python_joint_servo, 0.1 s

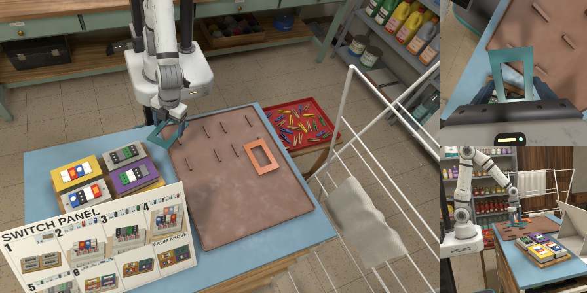R joints 7 8 134 -6 35 -136, 418 -59 976, 5 -7 -100, 73 69 -1, 85. Torso joints 505. Base. Camera 1052 -190 1779, -51 28 -81, 35 93 10
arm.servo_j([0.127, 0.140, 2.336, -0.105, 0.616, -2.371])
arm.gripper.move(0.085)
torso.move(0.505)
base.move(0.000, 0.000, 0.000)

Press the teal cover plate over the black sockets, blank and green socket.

arm.servo_j([0.275, 0.170, 2.305, -0.032, 0.604, -2.419])
arm.gripper.move(0.076)
